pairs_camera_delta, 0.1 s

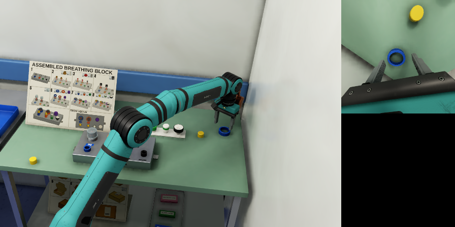R 252 50 1687, -6 82 57, -78 -39 48, 71. Base. Camera 1845, 5 -82 -57

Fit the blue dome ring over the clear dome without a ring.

position x=+12 y=+7 z=+10 rotation rx=+0.4 ry=-1.9 rz=-1.7 | base forward=+0 left=+0 turn_left=+0.0
